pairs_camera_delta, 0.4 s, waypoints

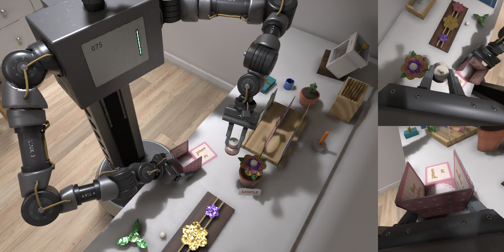R -25 153 1127, 67 -4 74, 58 65 -49, 91. L 152 55 968, -20 89 41, -92 -32 25, 32. Camera 1806, 0 -60 -80

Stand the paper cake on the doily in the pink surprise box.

R: position x=+0 y=+0 z=+0 rotation rx=-0.1 ry=+0.1 rz=+0.1 grip=-2 | L: position x=-82 y=-14 z=+84 rotation rx=+0.1 ry=+15.5 rz=+21.1 grip=-2
